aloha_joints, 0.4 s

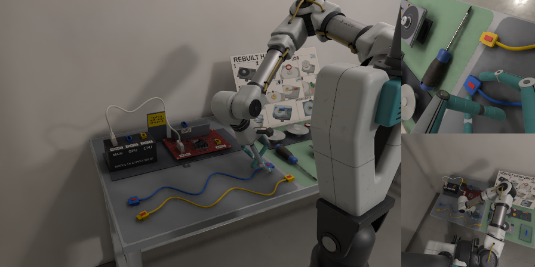R joints 107 17 -128 126 96 -87 23, 385 -166 23, -11 -58 -81, 15 80 -59, 61, tips 0 53 154, 25 14 199, -25 14 200. Torso joints 328. Base. Camera -228 540 607, 73 -50 -47, -57 -82 1
[1.862, 0.293, -2.242, 2.195, 1.679, -1.526, 0.399, 0.35, 0.000, 0.053, 0.154, 0.025, 0.014, 0.199, -0.025, 0.014, 0.200, 0.328, 0.000, 0.000, 0.000]

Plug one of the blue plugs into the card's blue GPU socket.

[1.860, 0.295, -2.246, 2.197, 1.673, -1.525, 0.400, 0.30, 0.000, 0.053, 0.155, 0.017, 0.009, 0.200, -0.017, 0.009, 0.200, 0.328, 0.000, 0.000, 0.000]
